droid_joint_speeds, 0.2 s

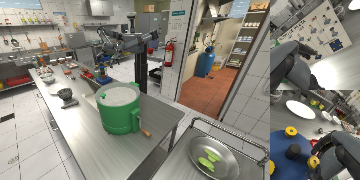R joints 107 49 -108 118 70 -81 131, 555 -68 239, -1 0 -100, 79 -61 -1, 36, tips 17 21 123, 26 73 125, 6 73 125, -13 40 66. L joints 87 89 -95 132 53 -61 86, 554 230 265, 0 0 -100, -98 -18 0, 96, tips 17 13 122, 29 -106 123, 6 -107 125, -13 -40 67. Torso joints 789. Base. Camera 1234 1223 656, -60 -61 -51, -70 71 -3

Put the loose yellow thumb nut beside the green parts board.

[0.00, 0.04, 0.00, 0.03, -0.01, 0.00, -0.01, 0.63, 0.000, 0.000, 0.000, 0.000, 0.000, 0.000, 0.000, 0.000, 0.000, 0.000, 0.000, 0.000, 0.01, -0.01, 0.00, 0.01, 0.00, -0.02, 0.01, 0.00, 0.000, 0.000, 0.000, 0.000, 0.000, 0.000, 0.000, 0.000, 0.000, 0.000, 0.000, 0.000, 0.000, 0.000, 0.000, 0.00]
